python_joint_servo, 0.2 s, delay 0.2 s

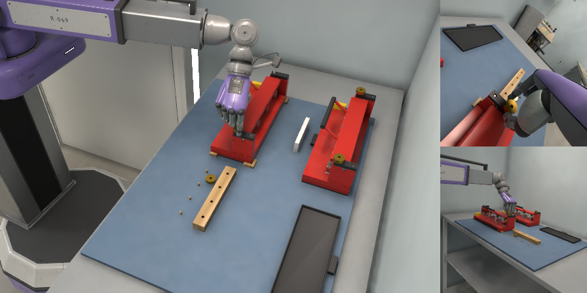R joints -18 87 173 -36 -91 96, 709 97 128, -1 1 -100, 22 -98 -1, 7, tips 14 28 121, 22 67 123, 7 33 70, -7 29 64, -17 31 56. Torso joints 668. Base. Camera 1026 -629 820, -33 64 -69, 89 46 0
arm.servo_j([-0.311, 1.513, 0.173, -0.632, -1.582, 1.676])
arm.gripper.move(0.007)
arm.move_thumb(0.014, 0.028, 0.121)
arm.move_index(0.022, 0.067, 0.123)
arm.move_middle(0.007, 0.033, 0.070)
arm.move_ring(-0.007, 0.029, 0.064)
arm.move_little(-0.017, 0.031, 0.056)
torso.move(0.668)
base.move(0.000, 0.000, 0.000)

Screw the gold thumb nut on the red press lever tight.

arm.servo_j([-0.221, 1.502, 0.084, -0.423, -0.995, 0.751])
arm.gripper.move(0.018)
arm.move_thumb(0.015, 0.022, 0.122)
arm.move_index(0.016, 0.074, 0.123)
arm.move_middle(0.006, 0.036, 0.083)
arm.move_ring(-0.008, 0.030, 0.074)
arm.move_little(-0.017, 0.031, 0.068)
